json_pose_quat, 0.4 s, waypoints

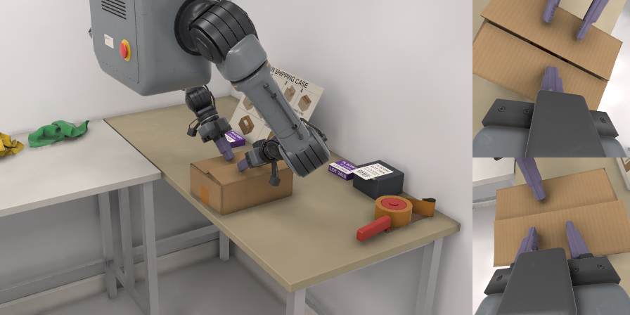R 380 145 128, 1 79 -61, 100 -1 0, 51. L 366 239 123, 17 -61 -77, -96 -27 -1, 0. Base. Camera -653 -1362 972, 50 76 -41, 84 -54 1
{"right": {"position": [0.380, 0.145, 0.128], "rotation": [0.310, -0.637, -0.631, -0.316], "gripper": 0.051}, "left": {"position": [0.366, 0.239, 0.123], "rotation": [0.202, 0.748, -0.571, 0.271], "gripper": 0.000}, "base": [0.000, 0.000, 0.000]}

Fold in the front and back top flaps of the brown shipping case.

{"right": {"position": [0.377, 0.133, 0.141], "rotation": [0.309, -0.639, -0.631, -0.313], "gripper": 0.046}, "left": {"position": [0.362, 0.251, 0.141], "rotation": [0.200, 0.751, -0.571, 0.265], "gripper": 0.002}}
